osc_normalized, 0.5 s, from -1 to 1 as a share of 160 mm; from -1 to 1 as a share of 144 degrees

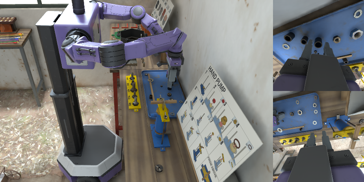R 525 -243 272, 0 0 -100, 9 -100 0, 24. L 576 7 49, 0 0 -100, -42 -91 0, 38. Base. Camera 339 -1198 931, 1 79 -62, 100 0 2

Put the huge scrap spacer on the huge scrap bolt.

[0.000, 0.000, 0.000, 0.000, 0.000, 0.000, 0.48, 0.003, -0.001, -0.087, 0.000, 0.000, 0.000, 0.18, 0.000, 0.000, 0.000]
